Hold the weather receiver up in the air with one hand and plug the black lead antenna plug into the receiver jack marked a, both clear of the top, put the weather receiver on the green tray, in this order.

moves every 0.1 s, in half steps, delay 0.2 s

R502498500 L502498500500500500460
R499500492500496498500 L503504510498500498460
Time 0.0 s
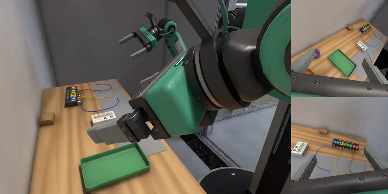C526 R478545462415540467452465581110e575596507 L491532310433553551551482584110e598555251

R497506479501488494500 L503512527495500493460
R491512462501480490500 L504524547489500489460
R488516452504472486500 L504532563488500486462
R487518446506468485500 L505536571486500484500
R487518444506466483500 L505538573484498482500
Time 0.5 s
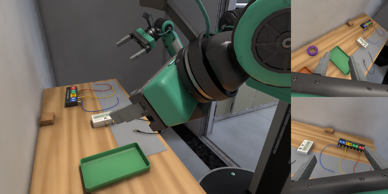C526 R476548454423546457439468573110e569592511 L491537319437561548549484586026e593554253

R487518444506466483500 L506536573484498482500
R487518444506468485500 L506538573486500482500
R487518442508468485500 L507538571486500482500
R489518444510466485500e435462502 L507538571484500482500
R489518446510466485500e434466493 L507536571484500482500
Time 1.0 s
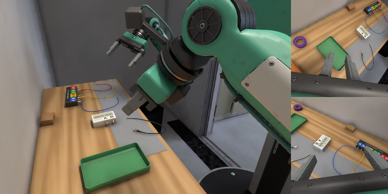C526 R471553439447560440417475549110e555582515 L492548338448577538546488588026e578552262

R489518446510466487500 L507536571486500482500
R489516446510466487500 L507536571486500482500
R489516446512466487500 L508536574484500482500
R489516448513468490500 L507534571484498482500
R489516448513468490500 L507534570486498482500
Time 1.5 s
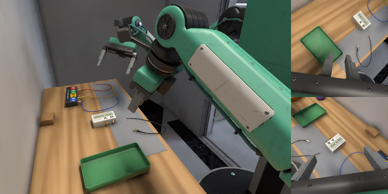C526 R467559425475571435403484519110e538573512 L493558358462589526544493589026e563549276

R489516448513468490500e433490439 L507538570486500482500
R488514450513468492500 L507542568486500484500
R489518448515468492500 L508550564488500484500
R488522450515468492500 L507556555490500487500e478518564
R486536450515468494500e450478447 L506564545491500489500
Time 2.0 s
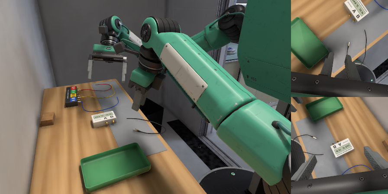C526 R463565411504582442401493484110e521569497 L494572377478597513543498590026e552548294

R486556454515470496500e461478457 L505570537493500493500
R490570466512476498500 L505568523495500495500
R497572479508486499500 L504562513
R499564490504494499500 L501550504
R501548496 L502536502500500500500
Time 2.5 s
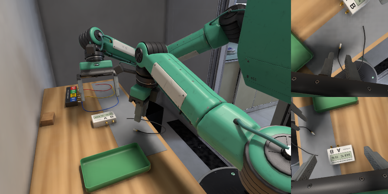C526 R460579402518587453407500464110e513567487 L494588384484598507543500590026e551554304

R502528498 L502520500
R502510498500500502500
hold
hold
hold
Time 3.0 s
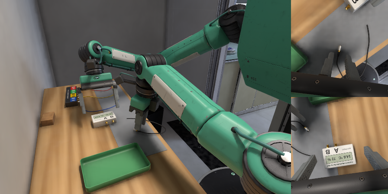C526 R460587401519587454407500463110e515569487 L494594385484598507543500590026e552556304

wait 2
R504496501 L504496499
hold
R504496499
L502498498
hold
R504502501 L502502498500502500500
R505520505 L498516498500506500500
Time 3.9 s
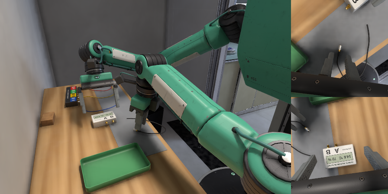C526 R460587401518587454407500463110e515569487 L494593384484598507543500590026e552556304

R507538509 L496526497500510500500
R505548507 L498518498
R504546503
R502526500
hold
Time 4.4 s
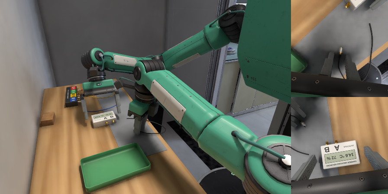C526 R461596403519587454407500463110e518572489 L494597384485599508547500588026e552558304

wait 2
L502500500
L502504500502502500500
L504508501
L504508499
L504506499
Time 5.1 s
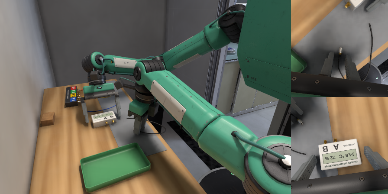C526 R461597403519587454407500463110e518572489 L494598384485598509548499588026e553558303

L504506499
L504510501
L502498500
hold
hold
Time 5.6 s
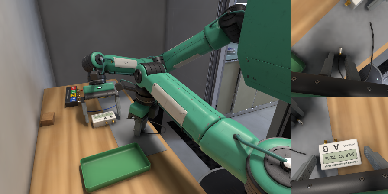C526 R461597403518587454407500463110e518572489 L494599384484598509548500588026e553559303

hold
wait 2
R502498500500500500460
R502498500500500500460
R502498498500500500460
R502498498500500500460
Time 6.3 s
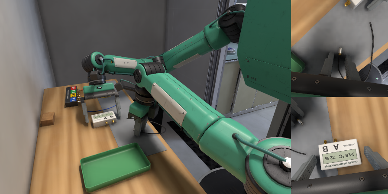C526 R461597403519587454407500463098e518572489 L494599384485598509548500588026e553559303

R502498498500500500490
R502498498500500500490
R502498498500500500490 L502498498500500500474
hold
hold
hold
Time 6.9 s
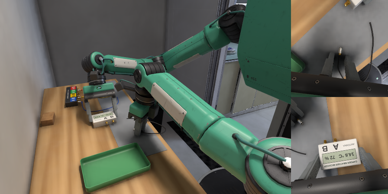C526 R461597403519587454407500463085e518572489 L494599384485598509548499588005e553559303

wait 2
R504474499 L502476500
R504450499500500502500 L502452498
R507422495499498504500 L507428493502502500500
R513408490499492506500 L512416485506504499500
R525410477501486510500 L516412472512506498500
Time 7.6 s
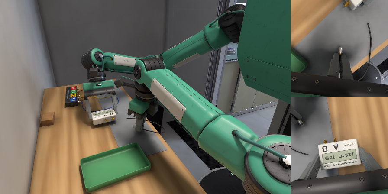C526 R461591403518587454407499463085e516569489 L494593384485598509548499588005e552555302

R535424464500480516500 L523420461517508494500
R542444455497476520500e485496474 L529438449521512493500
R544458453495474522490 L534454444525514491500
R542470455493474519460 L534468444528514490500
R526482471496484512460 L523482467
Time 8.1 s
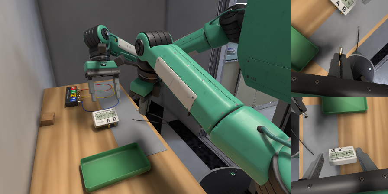C526 R469572395514588455415487449073e511565485 L499573375490597524554485583005e556552289

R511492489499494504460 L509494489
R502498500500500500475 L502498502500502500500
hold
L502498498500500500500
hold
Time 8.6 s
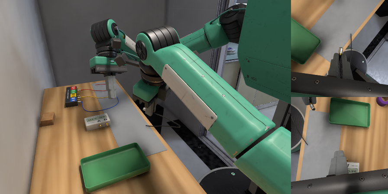C526 R473569390512588455422480441000e510565483 L503570370495594534558475578005e560553284

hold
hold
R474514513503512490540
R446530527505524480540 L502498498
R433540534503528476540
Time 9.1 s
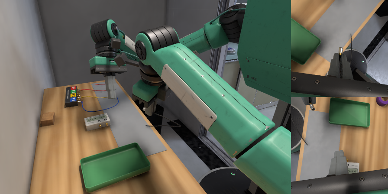C526 R471570391512588455419483444004e510565483 L503570369495594534558475578005e560553284

R435544532503526476540
R452558524502520482540
R472568512501514490540
R489548505501508496526
R500516502
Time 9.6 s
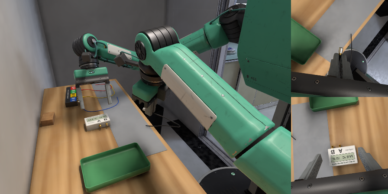C526 R456585398520586454408500461104e511566483 L503570369495594534558475578005e560553284

hold
hold
R502518498502498502500
R500538498502496502500
R502548498e509520491
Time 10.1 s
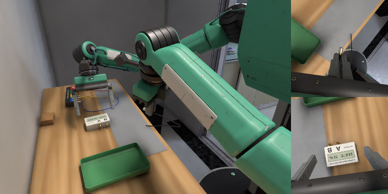C526 R456588398519587454408500462110e512568483 L503570369495594534558475578005e560553284

R502542500e511520491
R504526501
R502508500
hold
R502496500500500500460
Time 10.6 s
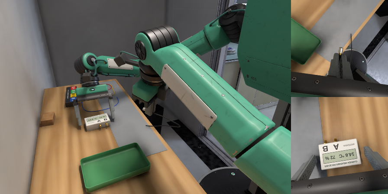C526 R456597398519587454408500460110e514571483 L503570369495594534558475578005e560553284

R502496498500500500460
R502496498500500500460
R502498498500500500460
R502498500500500502490
R502498500500500502490
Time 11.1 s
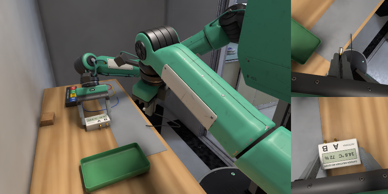C526 R456597398520587454408500460085e514571482 L503570369495594534558475578005e560553284

R502498500500500500490
hold
hold
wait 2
R502476498 L502496498502502500500
R504450499 L501492496504502499500
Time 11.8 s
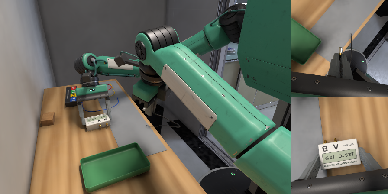C526 R456597398520587454408500460085e514571483 L503570369495594534557475578005e560553284

R509424495499496504500 L501488494508504497500
R515412490499494506500 L499486492510504497500
R529412482501488510500 L499486490511504495500
R540422471498480516500 L499486490509506495500
R549442464497476520500e490496485 L499486492509506495500
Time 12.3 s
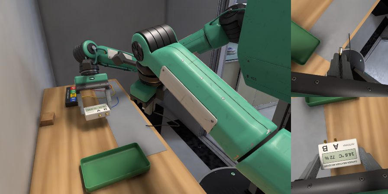C526 R459579397518588455410496456085e510565483 L502568368499591541559468574005e561554283

R553458463495476520500 L499486492510504497500
R556466461493474519500 L499486492510506497500
R556466459493474519500 L499486492511506495500
R554466459491474519500 L501488494509504495500
R552468460489474519500 L501490494506504497500
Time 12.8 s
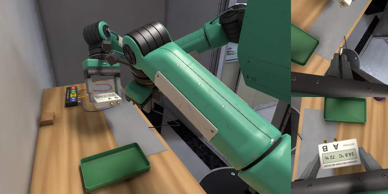C526 R472568387512588455425478438085e509564480 L501564366505587549562459567005e561554283

R549470464490478517500 L501492494504502499500
R542474469492482513500 L503492496504502499500
R533480476493486509500 L502496498
R524486483495490507500
R513492492497494504500
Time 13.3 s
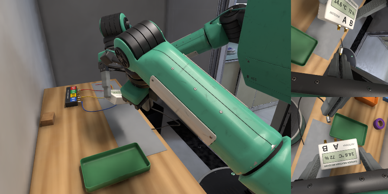C526 R483561378508586450442463428085e508565477 L501563365508585552562455564005e561555283

hold
hold
hold
hold
L492496503500498500500
L481496508
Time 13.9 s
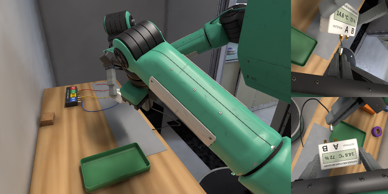C526 R484560377508585449444461427085e508565477 L501563365508585552562455564005e561555283

L485498506
hold
L502498498500498500500
hold
hold
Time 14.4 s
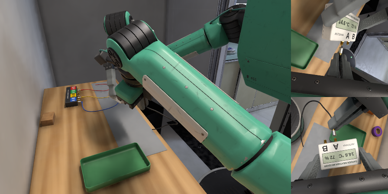C526 R484561377508586449444462427085e508565477 L498563366508585552561455565005e560554284

L502498500
hold
L500498502
L496496503
L495496505
L495496507
L495498507
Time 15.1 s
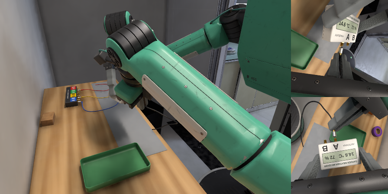C526 R484561377508586449444462427085e508565477 L497562367508585552561454565005e559553285

R504496499 L493496507
L493496507
L493496509
L493496509
L491496511
